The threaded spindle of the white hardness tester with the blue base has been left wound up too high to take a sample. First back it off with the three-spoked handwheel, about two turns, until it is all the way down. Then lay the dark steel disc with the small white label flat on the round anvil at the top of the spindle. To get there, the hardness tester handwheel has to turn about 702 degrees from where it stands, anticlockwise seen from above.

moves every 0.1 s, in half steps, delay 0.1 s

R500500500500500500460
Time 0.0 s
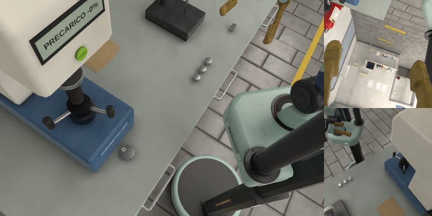C563 R551604354453565440583509445100e596571342

R492504500504496501460
R481510498511488504460
R469514496518480507500
R458518494522476508500
R454520493526474509473
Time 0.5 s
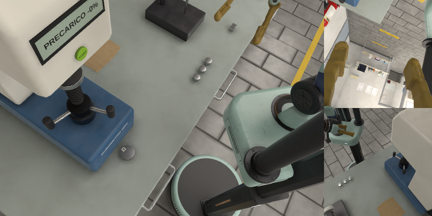C563 R545607353458570442589518458060e593571342

R454522493526474509500
R456522493526474509500
R458524492525474511500
R458526492525474511500
R458524492527474511500
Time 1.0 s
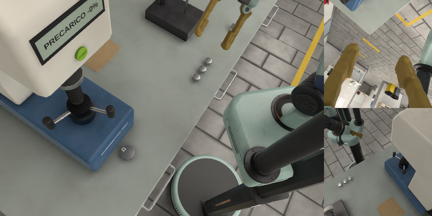C563 R533614351466580450594532487056e587573343

R457526490526474509500
R459526488526474509500
R460528486527474511500
R460528486527474511500
R462530485524472509500
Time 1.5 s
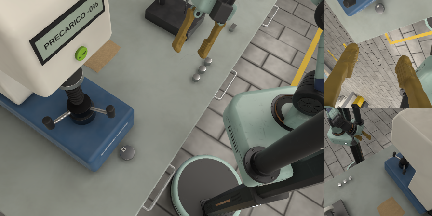C563 R522621348470588463590539519056e581574341

R462530485524472509500
R462530483526474509500
R464530483527474511500
R465530480527474511500
R465530480526472509500
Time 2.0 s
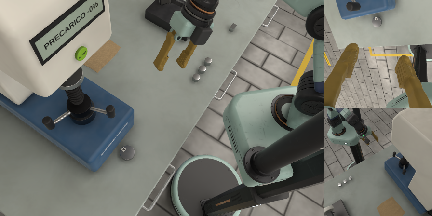C563 R512629343471593477579537549056e577575337

R467532480526472509500
R467532480524474509500
R467532478524474509500
R469532476526472509500
R469532476526472509500
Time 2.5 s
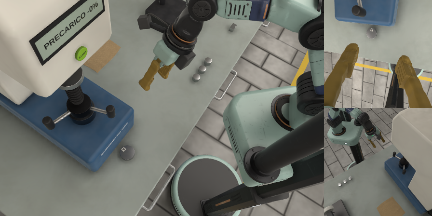C563 R503638337468594491560527575056e572577333

R471532475524474509500
R471532475525474511500
R471532475525472511500
R471532475526472509500
R471532475526474509500
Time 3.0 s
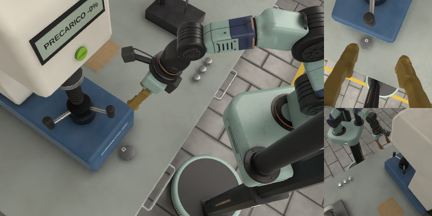C563 R494647330461592505537511592056e567580328

R473526479522476508500
R478520484516482507500
R488512490509488504500
hold
R500500500
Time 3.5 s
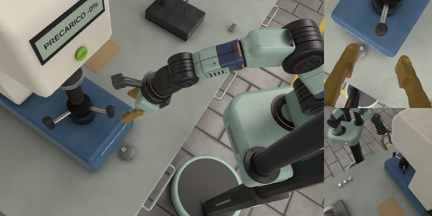C563 R490652326456589510523500597056e564582325

hold
hold
R489512504
R471530508
R453546510
R443556512
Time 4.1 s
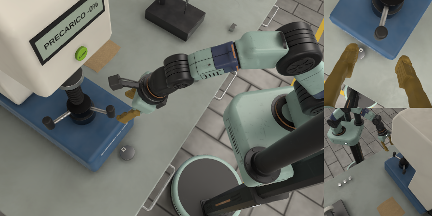C563 R486656328456589510523500597056e558588325

R447552511500500502500
R459540510500500502465
R475524507
R491508506500498502500
R501500516500494502500
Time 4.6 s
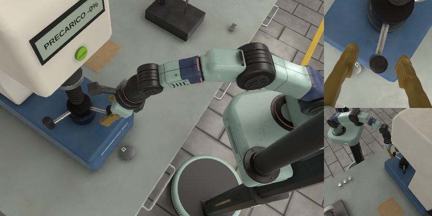C563 R475666330456589510523500597056e551600326

R509498533500488500500
R505498556500480500500
R499500578500472502500
R485498589502472508497
R470498586500476512500
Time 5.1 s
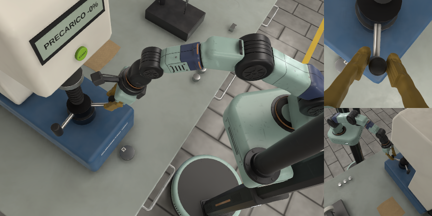C563 R475666342453588502506500600023e551601336

R459500568500480518500
R457498550499484527500
R464498534499488527500
R472498522500490522533
R480498514501494516500
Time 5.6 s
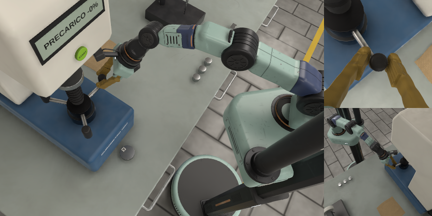C563 R467666355440579493490501599023e550609344

R487498509500498510500
R493498506
R496500503500500502500
hold
hold
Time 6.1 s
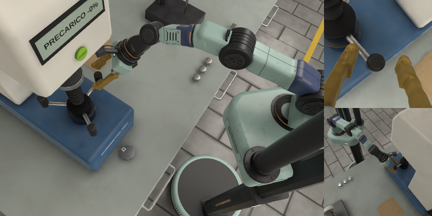C563 R463666357433574490486500599056e550611346

hold
hold
R504496501500500498500
R525484503501504494500
R547470501501510485500
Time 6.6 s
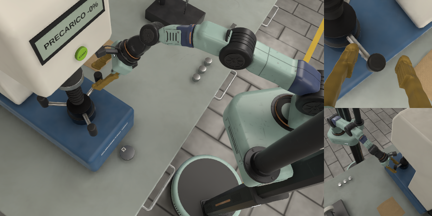C563 R464665357434575491486500599056e551608346

R554468477502516477500
R549474449501522473500
R529486421501526473500
R510496400500528478500
R500502390500528488500
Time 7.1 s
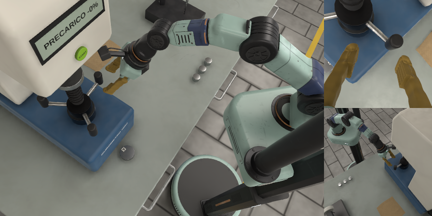C563 R475659345449586502505500600056e553596334

R498502390500528500500
R497500394502528512500
R494500401504528522500
R475512428506524527500
R455524458506520529500
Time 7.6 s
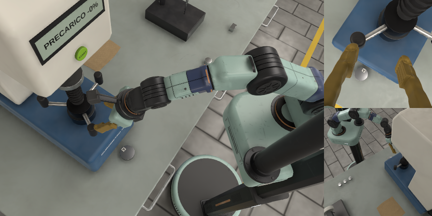C563 R474659320447583517528499596056e553597319

R449530490504514522500
R455528511503510514465
R477518515501504506500
R498506511498500498500
R512500510494496491500
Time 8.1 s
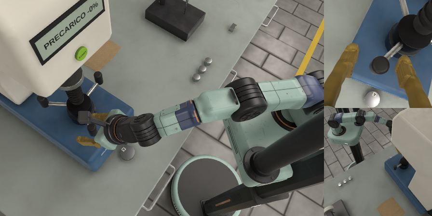C563 R464666316437573527539500592056e549611313

R523500514492494481500
R533502524491490473500
R542502538490488469500
R552502563493482475500
R554502585496476482500
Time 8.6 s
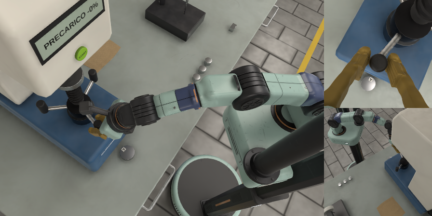C563 R471666321451586515530501595023e550602322

R539502600498470490497
R515502605499468496500
R484500603503470504500
R462500595504472509500
R450500575502476520500
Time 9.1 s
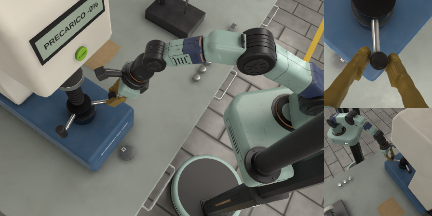C563 R475666346453588501503501600023e551603338

R448500555500482531500
R457498537500486531500
R468498523498490523532
R480498514501494514500
R489498508502498508500
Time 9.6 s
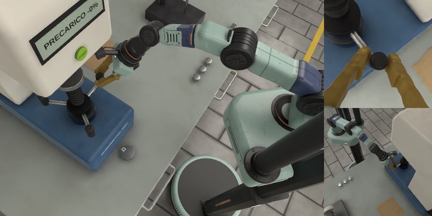C563 R465666356436577491487501599023e550610345

hold
R498502502500502502500
hold
R502500498
hold
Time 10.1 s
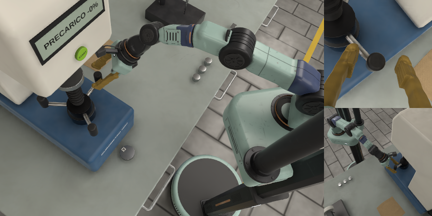C563 R464666357433574491486500599055e550611346

hold
hold
R525484503501504494500
R549468502501510485500
R557466478502516477500
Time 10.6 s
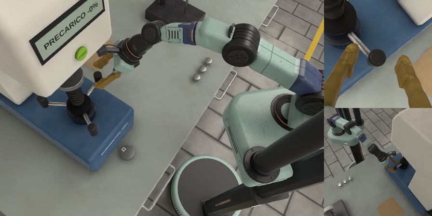C563 R468663358437577493490500599055e552603345

R549474449500520471500
R529486421501524473500
R511496402500528478500
R500502392500530488500
R498502390500530498500
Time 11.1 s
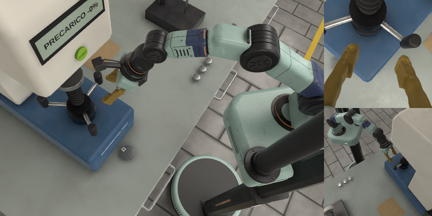C563 R475659337452588506513500599055e553596330

R499500392502528512500
R494500401504526522500
R475512428505524525500
R457526458506520527500
R449530490504514522500
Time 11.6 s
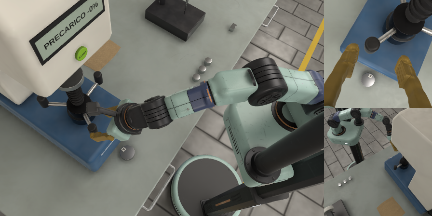C563 R471661316443579521534499594055e553599316

R455528509503508514466
R475516515
R496506511498500500500
R512500510496496491500
R523500514492494481500
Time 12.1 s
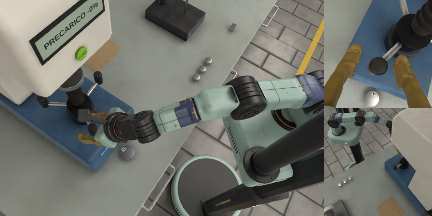C563 R465666317440576525538500593026e549610315

R533502524491492473500
R546502538490488469500
R554502563493482475500
R554502583495476485497
R539500600498470492500
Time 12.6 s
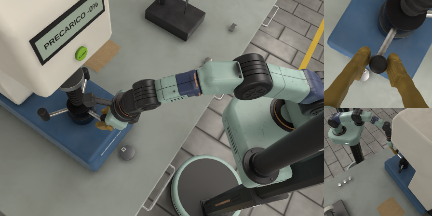C563 R474666325454588512526500597023e550602322

R515500605502466498500
R486500603501468504500
R462500593502474510500
R450500573502478520500
R448498553500482529500
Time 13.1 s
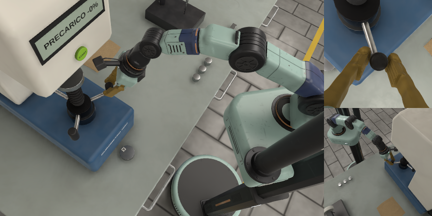C563 R472666350450586498497501600023e551603338

R458498535500486529500
R470498522501490524532
R480498512501494516500
R489498508500498508500
R495498505501500504500
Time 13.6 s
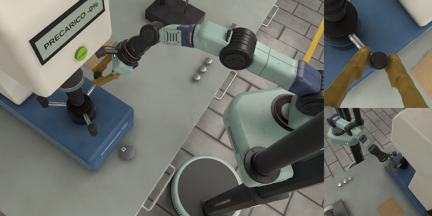C563 R464666357434575490486501599023e550611346

hold
hold
R502500498
hold
hold
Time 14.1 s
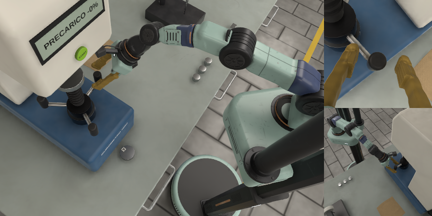C563 R464666357433574491486500599055e550611346

hold
R525484503501504494500
R549470502501510485500
R557466478502516477500
R549474451500520471500
R529486423500524471500
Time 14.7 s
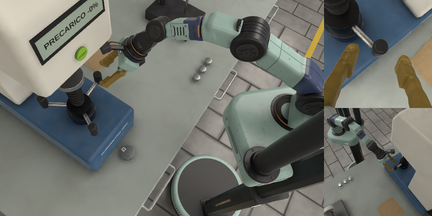C563 R472660355442581497494500600055e554597341

R511496402499526476500
R500500392500528488500
R500502390502530498500
R500500392502528510500
R496500401504526520500
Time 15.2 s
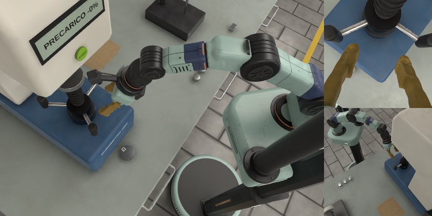C563 R475659328453587511520499598055e553596323

R477512427505524525500
R457526458506522527500
R449532490504516522500
R455528511503508514466
R477516515
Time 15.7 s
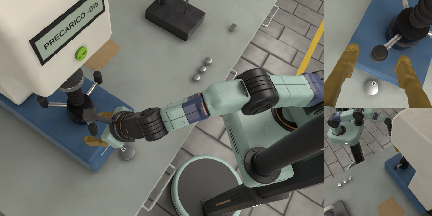C563 R466664315440576525538499593055e549609314

R496506509498500500500
R512500508496498491500
R523500514493494483500
R534502528491490475500
R547502541490488471500
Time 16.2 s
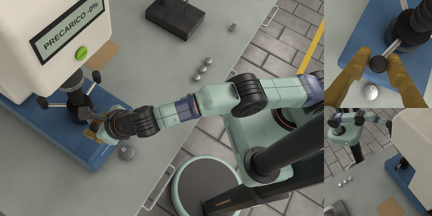C563 R467666318444580521535500594023e549607318

R554502563493482475497
R552500583497474484500
R536500599499470494500
R515500603500468498500
R488500600503470504500
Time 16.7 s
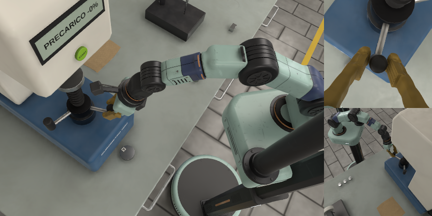C563 R477666336454589505513501599023e552597332

R464500593502474510500
R452498573500478520500
R448498553500482529500
R456498535500486529500
R469498520501490524533
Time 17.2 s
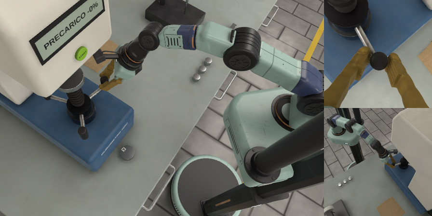C563 R467666355441580493490501600023e550610344

R482498512501494516500
R489498506500498508500
hold
R498500502
hold
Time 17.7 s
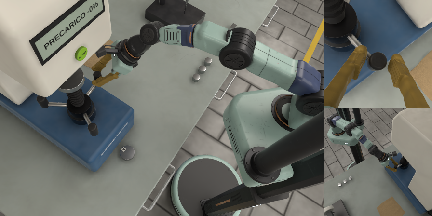C563 R464666357433574490486500599045e550611346

hold
hold
hold
hold
R525484503501504494500
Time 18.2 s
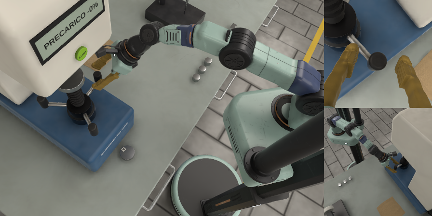C563 R464666357434574490486500599056e550611346

R549468502501510485500
R557466480502516477500
R549474451503520473500
R529486421503524473500
R509496402500528478500
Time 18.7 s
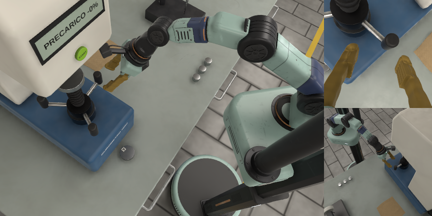C563 R475659351446584499499500600056e554597341

R500500392499528486500
R500500390500528498500
R499498394502528510500
R494500401504528520500
R477512427505524525500
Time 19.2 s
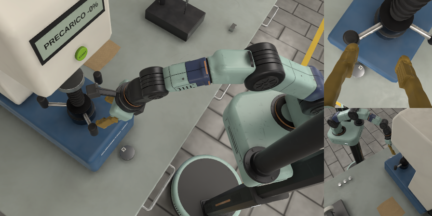C563 R474659320449584516527499596056e553597320

R457526458506520529500
R449532490504516522500
R455528509503510514465
R476518513
R496506511498498500500
